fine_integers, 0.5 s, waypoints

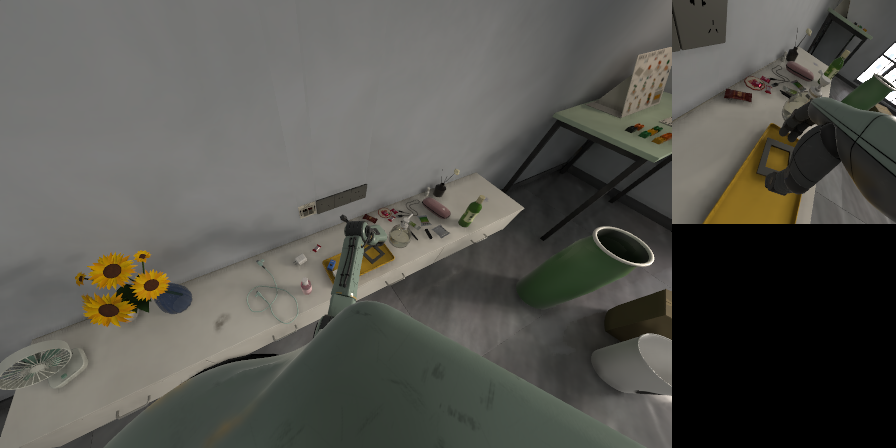R 231 -622 93, 14 -4 -99, -49 -87 -3, 69, tips 19 12 149, 30 100 150, 8 101 150, -13 48 79. Base. Head -59 52. Camera 69 -65 940, 32 -53 -78, -86 -51 0
23135,-62215,9330,30232,-7959,2368,6939,1927,1176,14895,3042,9983,14998,801,10067,15005,-1323,4837,7938,0,0,0,-10327,9010

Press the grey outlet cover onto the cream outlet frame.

20508,-63351,5861,30802,-5790,185,9693,1917,-238,14883,3047,11295,15003,806,11436,15009,-1325,4836,7950,17,0,2,-10303,9010
